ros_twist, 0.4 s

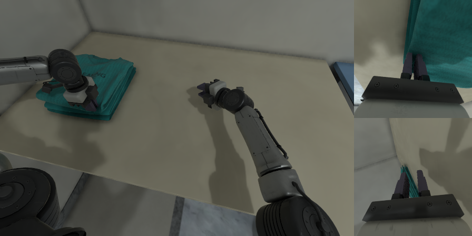R 590 334 65, 12 91 -40, -5 -40 -91, 21. L 221 551 60, -1 0 -100, 76 65 0, 9. Base. Head 49 54. Camera 208 55 517, 38 44 -81, 75 -66 0

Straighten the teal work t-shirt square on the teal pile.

right_twist: {linear: {x: 0.000, y: 0.000, z: 0.000}, angular: {x: 0.00, y: 0.00, z: 0.00}}
right_gripper: {position: 0.021}
left_twist: {linear: {x: 0.000, y: 0.011, z: 0.074}, angular: {x: 0.00, y: -0.01, z: 0.00}}
left_gripper: {position: 0.009}
cmd_vel: {linear: {x: 0.000, y: 0.000}, angular: {z: 0.000}}
head: {pan: 0.00, tilt: 0.00}
